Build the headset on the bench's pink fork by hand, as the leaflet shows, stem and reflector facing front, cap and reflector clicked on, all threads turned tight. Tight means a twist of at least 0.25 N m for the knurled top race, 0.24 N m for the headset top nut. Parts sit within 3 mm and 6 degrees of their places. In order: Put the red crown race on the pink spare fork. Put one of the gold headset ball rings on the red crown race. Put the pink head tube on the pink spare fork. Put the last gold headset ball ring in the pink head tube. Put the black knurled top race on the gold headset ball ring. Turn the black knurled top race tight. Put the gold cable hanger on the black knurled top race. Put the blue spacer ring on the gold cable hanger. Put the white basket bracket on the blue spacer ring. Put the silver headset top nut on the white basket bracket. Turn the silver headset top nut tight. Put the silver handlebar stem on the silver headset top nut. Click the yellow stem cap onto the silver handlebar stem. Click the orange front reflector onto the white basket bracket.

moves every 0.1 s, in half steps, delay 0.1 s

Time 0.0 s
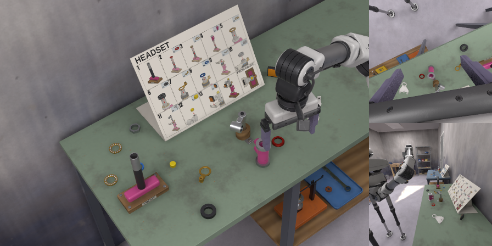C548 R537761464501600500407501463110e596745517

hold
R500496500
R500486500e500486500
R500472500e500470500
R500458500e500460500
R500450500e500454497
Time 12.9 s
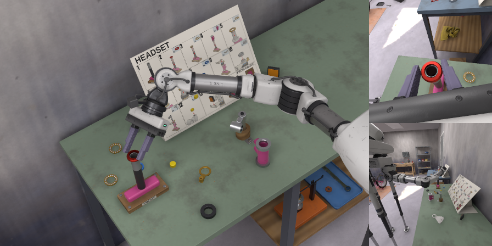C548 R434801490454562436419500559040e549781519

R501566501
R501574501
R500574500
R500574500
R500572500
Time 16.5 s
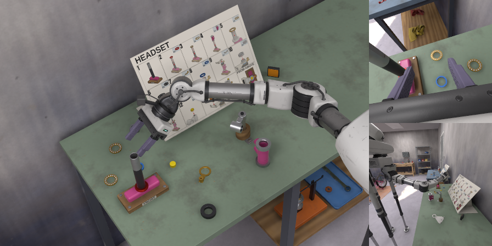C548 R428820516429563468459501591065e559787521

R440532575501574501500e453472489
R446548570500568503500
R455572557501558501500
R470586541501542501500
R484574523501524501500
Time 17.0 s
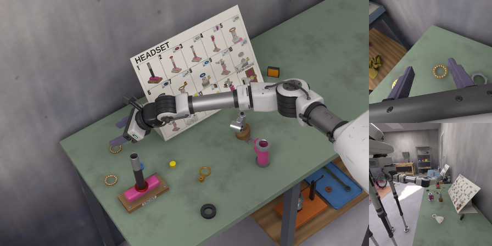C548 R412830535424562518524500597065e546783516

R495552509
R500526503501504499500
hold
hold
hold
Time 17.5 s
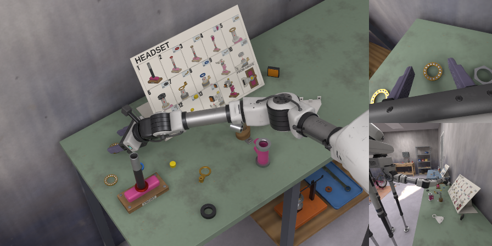C548 R410841538426562527534500594065e541789512

hold
R496516502
R492530503
R490532505
R492526503
R496516502
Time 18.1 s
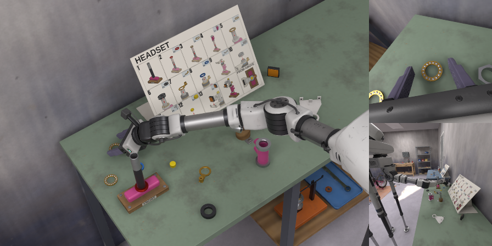C548 R409846539426562527534500594065e539791509

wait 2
R500502500500500500460
R500502500500500500460
R500502500500500500460
hold
R500502500500500500460
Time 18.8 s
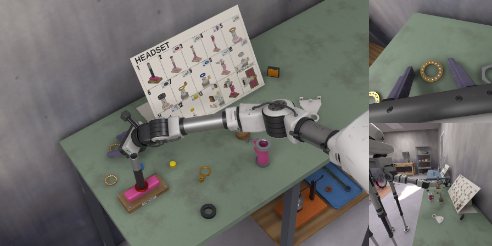C548 R408848539426561527534500594060e538792508

R500502500500500500460
R500502500500500500490
R500502500500500497490
R500502500500500497490
R500502500500500500500
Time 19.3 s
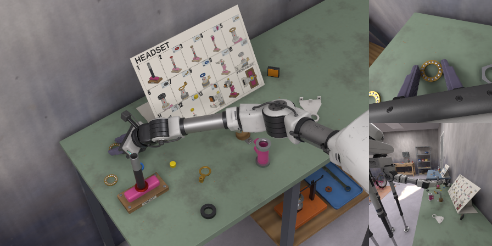C548 R408848539426562527534500594041e538792509

hold
hold
hold
hold
R499478501
R501448499500498500500
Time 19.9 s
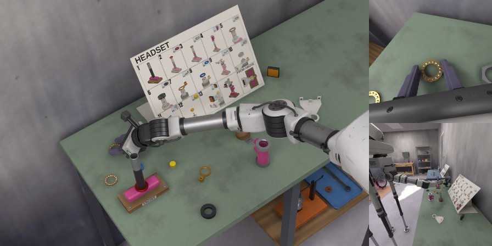C548 R408848538426562527534500594041e538792509

R505414486500488500500
R512394470500476500500
R521390448500458500500
R530398430499444499500
R537406417499432499500
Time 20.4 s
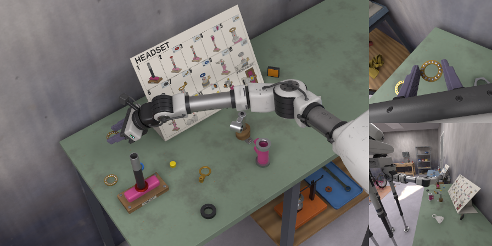C548 R412823530422562510512499599041e546781517

R541412407500424500500
R548416399499418501500
R553422396497412500500
R557434392497410500500
R558448398499414501500
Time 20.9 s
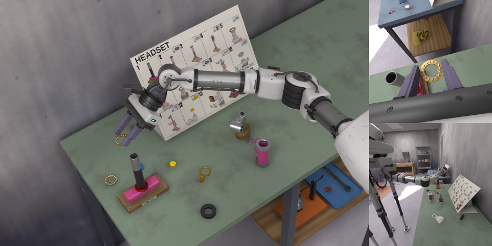C548 R425801505436562454442500581041e552777520

R544476424499434501500
R528502452499458499500
R513510477499480499500
hold
hold
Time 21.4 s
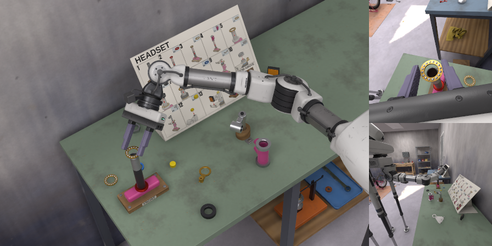C548 R434797490461562431413500550041e545777517

R501510499
R500522497
R501530499
R500534500
R500548500
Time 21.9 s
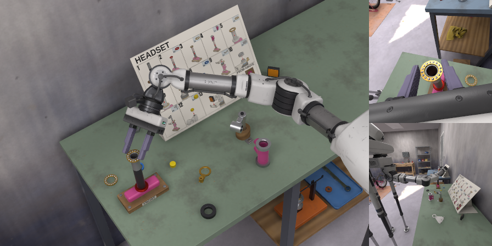C548 R434802490461561431413500550041e545779517

R500562500
R500570500
R500572500
R500572500
R501572499
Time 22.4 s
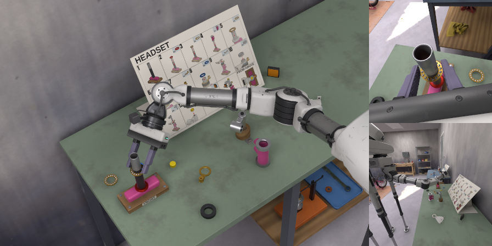C548 R434819490461561431413501550041e546787515

R501568499
R501560499
R501546499
R501528499
R501514499
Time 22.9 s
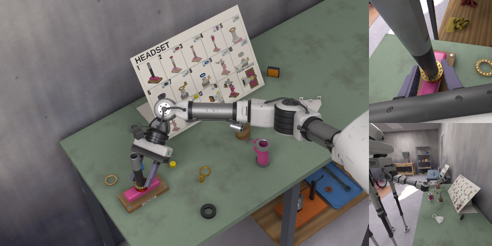C548 R434835490461561432413500550041e546795512

hold
hold
R500500500500500500500
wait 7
R500500500500500500518
hold
hold
hold
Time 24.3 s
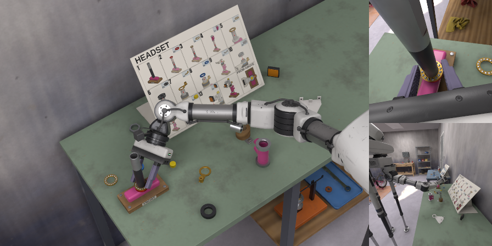C548 R434836490460561431414500550041e546796512

hold
hold
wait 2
R510486515501498499500
R521470533
R530456547
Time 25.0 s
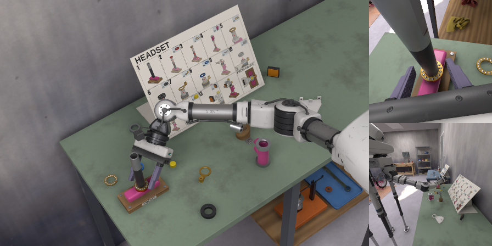C548 R435835491461562431413501550059e546795512

R534452551500502500509
R535450541503512497500
R540452527508524494500
R559462522514542488500
R576472522516558483500
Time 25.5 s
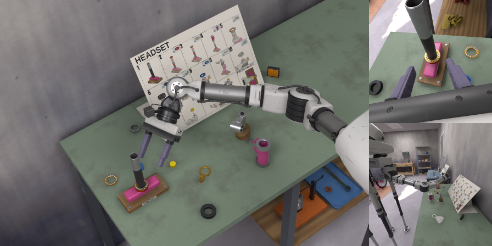C548 R444822502457565437418501557059e558790520

R588478520518568478500
R600484520516574474500
R608488519512580470500e601408515
R618492520506586464500e575410505
R624496520502588463500
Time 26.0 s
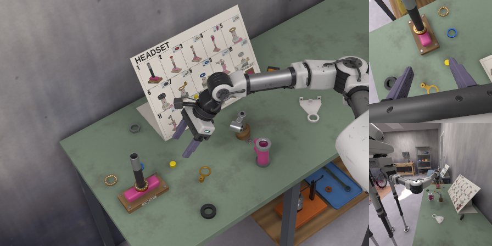C548 R469817509446583483470500595068e590772529

R625498519497590462500
R628502516489590462500
R631506513482590464500
R629510509479588467500
R625518505475586471500
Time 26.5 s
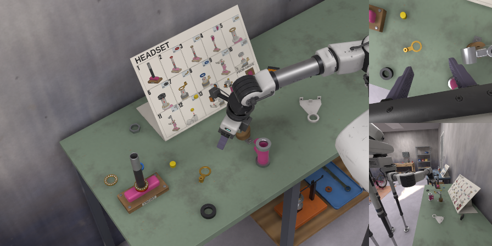C548 R504817515478597513552501586068e604754528

R608524502472578477500
R574530501478554485500
R540528499488530492500
R517516499496512496500
hold
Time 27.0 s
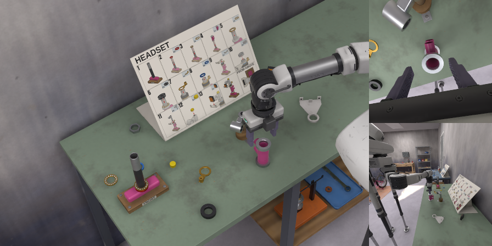C548 R528823516500600502590500544068e617754524

R500500500499500499500
hold
hold
R499504499
R500510497
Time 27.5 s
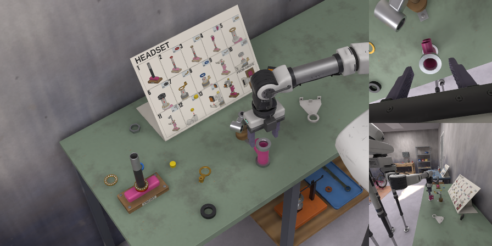C548 R529824516501600500591499541068e617755525

R500512497
R501512499
R501510499
R501510499
R501512499
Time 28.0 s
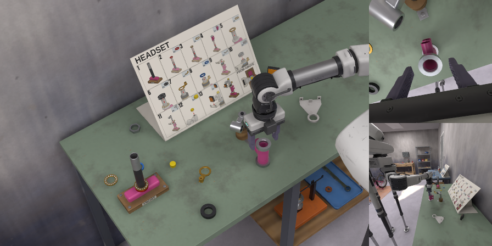C548 R529827516501600500591499541068e617756525

R501512499
R500510500
R500510500
R500512500
R500510500
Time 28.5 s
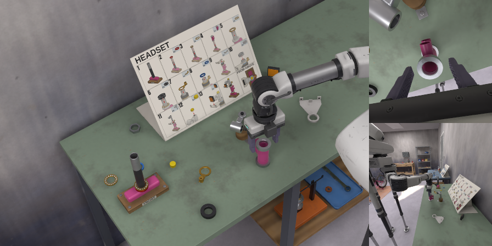C548 R529830516501600500591499541068e617757525

hold
hold
R500500500500500500460
R500500500500500500460
R500500500500500500460
R500500500500500500460
